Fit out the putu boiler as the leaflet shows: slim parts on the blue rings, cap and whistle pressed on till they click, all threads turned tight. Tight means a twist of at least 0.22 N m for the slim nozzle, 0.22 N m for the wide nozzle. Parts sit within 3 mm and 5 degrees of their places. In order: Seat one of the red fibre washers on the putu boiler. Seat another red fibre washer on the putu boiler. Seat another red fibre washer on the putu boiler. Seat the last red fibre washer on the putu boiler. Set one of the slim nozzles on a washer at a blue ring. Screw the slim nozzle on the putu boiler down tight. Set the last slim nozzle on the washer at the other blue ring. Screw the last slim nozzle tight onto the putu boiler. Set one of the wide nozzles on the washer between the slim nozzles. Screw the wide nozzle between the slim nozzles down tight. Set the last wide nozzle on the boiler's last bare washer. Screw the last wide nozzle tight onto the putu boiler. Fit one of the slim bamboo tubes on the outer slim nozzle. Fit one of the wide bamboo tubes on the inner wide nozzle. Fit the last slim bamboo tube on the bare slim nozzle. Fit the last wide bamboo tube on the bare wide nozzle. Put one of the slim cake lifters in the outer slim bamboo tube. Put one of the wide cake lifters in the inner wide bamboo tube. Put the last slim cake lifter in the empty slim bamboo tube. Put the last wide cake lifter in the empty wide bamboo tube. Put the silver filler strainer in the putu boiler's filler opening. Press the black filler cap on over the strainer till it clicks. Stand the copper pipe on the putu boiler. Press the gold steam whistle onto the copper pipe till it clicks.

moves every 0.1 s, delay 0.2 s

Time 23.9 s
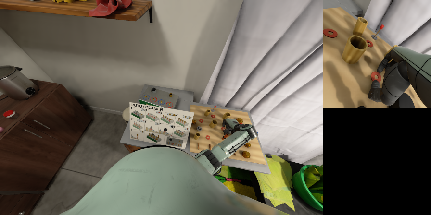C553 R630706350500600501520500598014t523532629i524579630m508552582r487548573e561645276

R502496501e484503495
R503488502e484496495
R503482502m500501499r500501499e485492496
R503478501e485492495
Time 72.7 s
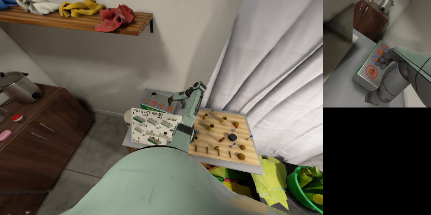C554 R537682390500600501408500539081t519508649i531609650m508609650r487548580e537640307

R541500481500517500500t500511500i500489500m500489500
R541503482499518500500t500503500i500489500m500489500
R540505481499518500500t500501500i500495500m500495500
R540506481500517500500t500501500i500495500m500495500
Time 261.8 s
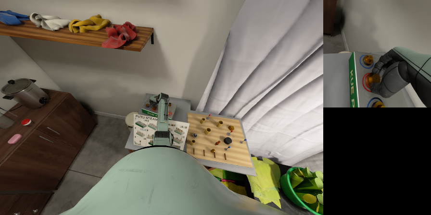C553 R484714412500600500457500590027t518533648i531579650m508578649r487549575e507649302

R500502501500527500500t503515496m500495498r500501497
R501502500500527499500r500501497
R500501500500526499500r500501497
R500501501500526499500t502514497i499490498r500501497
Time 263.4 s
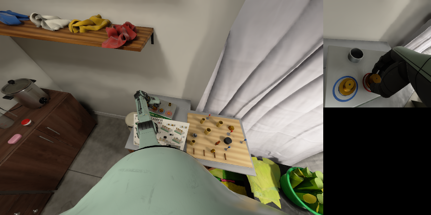C554 R484714412500600501589499546026t518533648i531578650m508578649r487551567e487637314

Rt504513497i499491497m500496499
Rt502506499i499496499m500498500
R500501500500499501500t499500500i499500500m500500499
R500501500500498501500t500499500i500501500m500501500
R500502500499497500500t500499500i500501500
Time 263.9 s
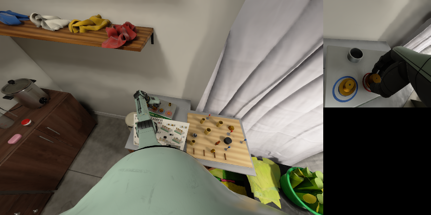C553 R484714412500600501589499546026t518533648i531579650m508578649r487551567e487637314

R501501500499494500500t500499500i500501500m500501500
R501501500500489500500t500498500i500502500m500502500
R501501500500481500500t500494500i500507500m500506500r500499502
R501502499500473500500t501495500m500507500r500498506
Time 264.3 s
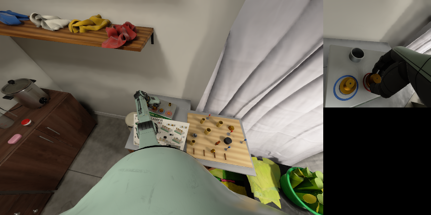C554 R484714412500600500585500552030t518531649i531580650m508581649r487551567e488640310

R502502499500469501500i500504500r500497509
R502501499500469501500m500501501
R502501500500470501500t501500500r500499506
R502502500500471500500r500500504
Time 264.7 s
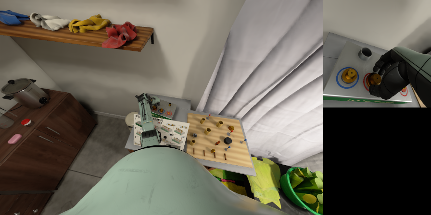C553 R484714412500600500557500582041t519526649i531586650m508587649r487549574e495649300

R502502500500472500500r500500503
R502502499500473501500
R502500500500473501500r500500501
R502501500500473501500
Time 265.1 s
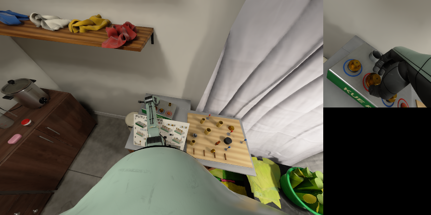C554 R484714412501600500516500599041t519526648i531586650m508586650r487548579e501652296

R502502500500474501500
R502502500500475501500
R502501501499474501500
R501501501499473501500
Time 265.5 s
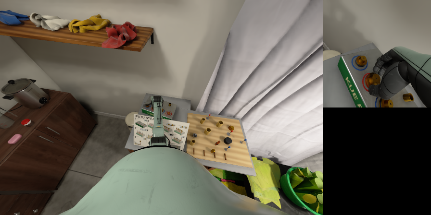C554 R484714412501600501475500597041t519526649i531586650m508586650r487548580e505651298

R502502500499473501500
R502502500499472501500
R501501501499471501500
R502501501499475501500
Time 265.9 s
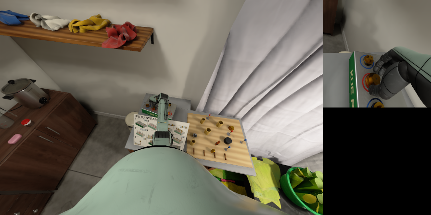C554 R484714412500600500438500579041t519526649i531586650m508586650r487548580e510645308

R501501500499486501500
hold
R501501500500499500500
hold
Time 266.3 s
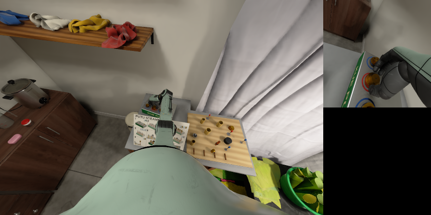C554 R484714411500600500418500557041t519526649i531586650m508586650r487548580e512638315

hold
R502502501499501500500t500502500i500496500m500497500
R502502501499502500500t500505500i500494500m500495500
R501502501500502500500i500494500m500495500
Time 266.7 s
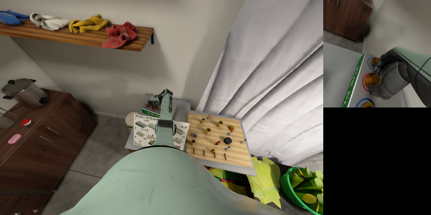C554 R484714412500600500418500557041t519526649i531586650m508586650r487548580e512638316

Rt500504500i500493500m500499500
R501502500500502500500t500499500i500494499
R501502500500503500500i500493499
R501502501500505500500t500502499i500498499m500498499
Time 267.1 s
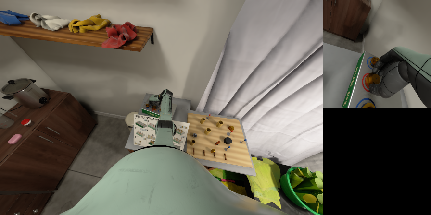C553 R484714412500600500419500559031t519530649i531578650m508584650r487548580e512639315

R502502500500509500500t501509499i499496499m500495499r500500498
R502501500500518500500t501514497i498494498m500493498r500500496
R501501500500526500500t502515497i498491498m500491497
R501502500500528500500r500500496
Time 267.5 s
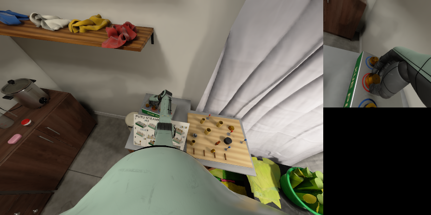C554 R484714412500600500427500569030t519531648i531577650m508583650r487548579e510643309

R501502501500527500500r500500497
R501502500500526500500i499492498r500500497
R501502500500526500500m500492497r500501497
R501502500500526499500
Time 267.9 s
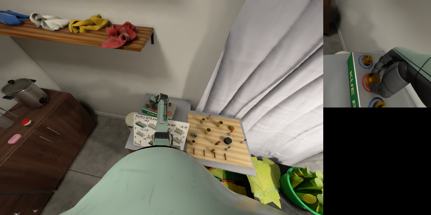C553 R484714412499600500457500590029t518532648i531576650m508583650r487548574e507649302

R500502500500526499500r500501497
R500502500500526500500
R500502500499526500500r500501497
R500502500499526499500
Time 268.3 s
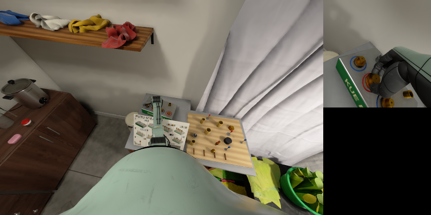C554 R484714412499600500496499600029t518532648i531576650m508583650r487549571e503652296

R500502500499527499500
R500502500499528500500r500502499
R500502500499529500500
R500502500499529499500
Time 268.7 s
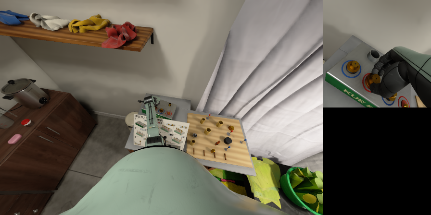C553 R484714412499600501542500591029t518532648i531576650m508583650r487550568e496650299

R499502500499528499500
R499502500499527500500
R500502500499526501500
R500502500499519500500t505514496
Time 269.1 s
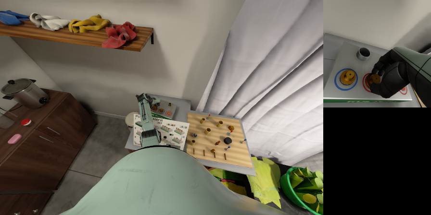C553 R484714412500600501573499568029t517532648i531576650m508583650r487552568e491645305

hold
hold
R499501500499500501500
Rt505513497
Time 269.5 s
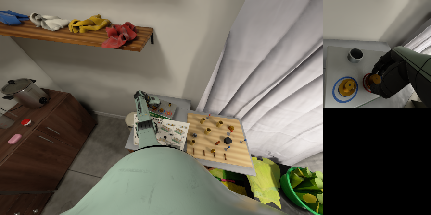C553 R484714412501600501589499546029t517532648i531576650m508583650r487552568e487637314

Rt503506499i499496499m500496499
R499502500499499501500t500499500i500500499m500499500
R500502500499498501500i500501500m500501500
R500502500499497501500t500499500i500501500
R500501500499494500500t500499500i500501500m500501500
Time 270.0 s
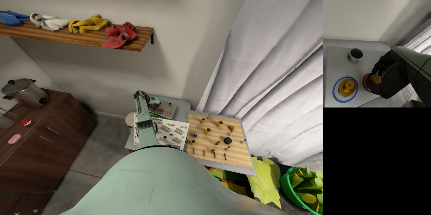C553 R484714412500600501589499546030t517531648i531577650m508584650r487552568e487637314

R500501499500490500500t500498500i500502500m500502500
R501501499500482501500t500496500i500505500m500505500
R502501499499473500500t500497500i500504500
R502501499500469500500i500503500m500502500r500499501
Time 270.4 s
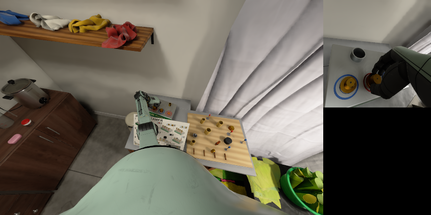C554 R483714412500600501582500557034t517530648i531579650m508586650r487552568e490642308

R502502499500469501500t502499501i500504500m500499500r500498505
R502502499500470501500i500504500m500497500r500497508
R502501500500471501500r500497508
R501501500500472501500i499501500m500498499r500499506
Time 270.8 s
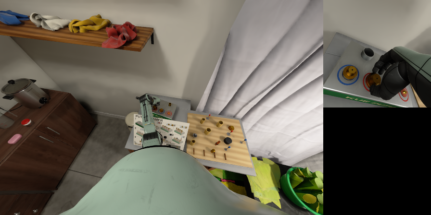C553 R483714412500600500547500588040t517527648i531584650m508589650r487550570e496650299

R502501500500473501500t501500500r500500504
R502501501501473501500r500500503
R502502500500474501500
R502502500500474500500
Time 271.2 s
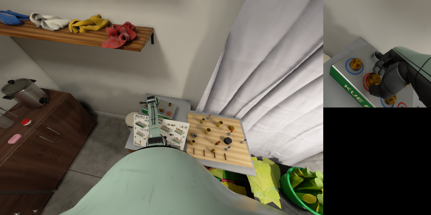C553 R484714412500600500506500600040t519527649i531586650m508586650r487549578e502652296

R501501501500474500500
R501501501499474501500
R502502500499473501500
R502502500499473501500
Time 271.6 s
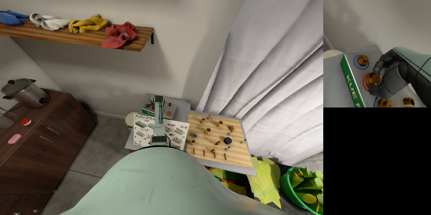C553 R483714412501600500467500594040t519527649i530586650m508586650r487548579e506650300

R502501500499472501500
R502501501499471501500
R502501501499474501500
R501501501500485501500
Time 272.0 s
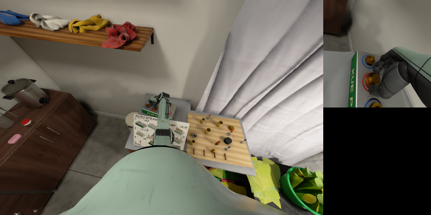C553 R484714412500600500430500572040t519527649i530586650m508586650r487548579e511642311

R501501500500495501500
hold
hold
R501502501499501500500t500502500i500497500m500498500
